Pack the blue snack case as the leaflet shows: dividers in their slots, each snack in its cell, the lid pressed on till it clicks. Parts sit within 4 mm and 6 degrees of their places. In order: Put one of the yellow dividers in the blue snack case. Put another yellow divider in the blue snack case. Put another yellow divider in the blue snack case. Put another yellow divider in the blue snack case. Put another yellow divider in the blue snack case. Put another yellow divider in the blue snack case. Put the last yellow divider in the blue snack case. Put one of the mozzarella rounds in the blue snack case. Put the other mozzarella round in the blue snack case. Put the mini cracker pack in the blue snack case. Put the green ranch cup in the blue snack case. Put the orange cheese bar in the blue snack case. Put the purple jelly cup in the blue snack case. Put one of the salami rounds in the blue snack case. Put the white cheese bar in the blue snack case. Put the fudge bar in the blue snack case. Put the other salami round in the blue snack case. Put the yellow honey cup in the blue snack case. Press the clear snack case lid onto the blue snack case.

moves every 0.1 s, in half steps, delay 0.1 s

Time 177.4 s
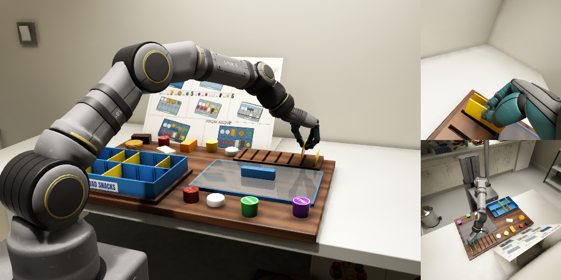C518 R559575493512594532593500464000t512533604i515543605m504544604e469519432

R397452473
R382476466494500500500e425426447
R375490464t501514495m500497499
R372498464494500500500
R369500464494500500500
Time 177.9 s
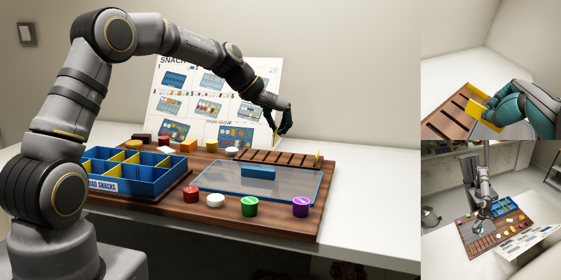C518 R539568487513595530593498464000t512533604i515543605m504544604e456506424

R369500464493500501500
R371500462
R371500462493500501500
R371500462
R371500462494500500500
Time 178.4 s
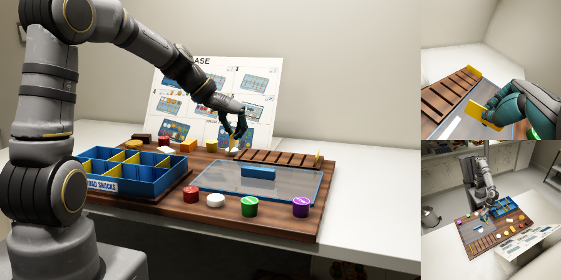C518 R512567480514595527593497464000t511533604i515543605m503544605e444498410

R372500464494500500500
R372500464494500500500
R371500465494500500500
R371500462
R372500464493500501500
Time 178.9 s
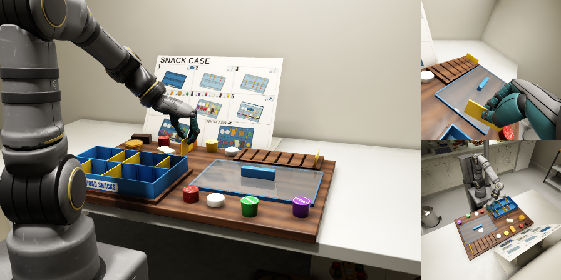C518 R482567471515596524593494465000t511533604i515543605m503544605e439495394

R375502464
R381506467
R400516473496500501500
R426524480
R456522489496502501500
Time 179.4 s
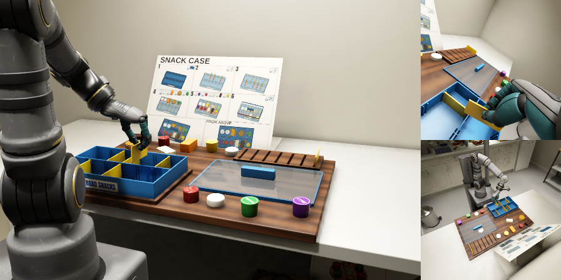C518 R458569464515597521593494465000t511533604i515543605m503544605e438495390

R479514495
hold
hold
hold
hold
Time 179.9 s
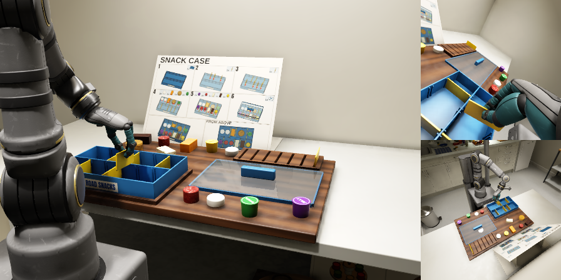C518 R454571463514597519593493464000t511533604i515543605m503544605e437495391

hold
hold
R503500503
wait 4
R501500501500504497500
R503502503499508496500
R501502504499512496500
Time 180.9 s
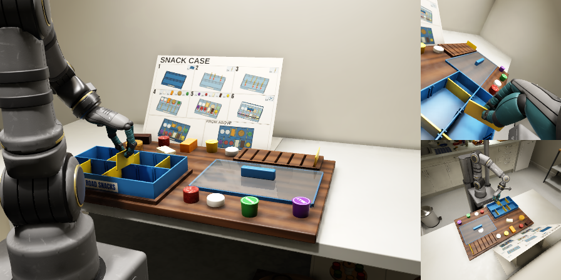C518 R454571463515597519593493464000t511533604i515543605m503544605e437495392

R503502506499514496500
R501504504499510496500
R503508503
R501510501
R503512500
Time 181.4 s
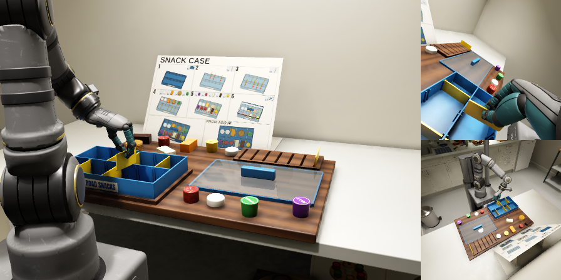C518 R454572464519597517590490457000t511533604i515543605m503544605e436495396

R501512499
R501512499
R501510501
R503508503
R503510503503500500500
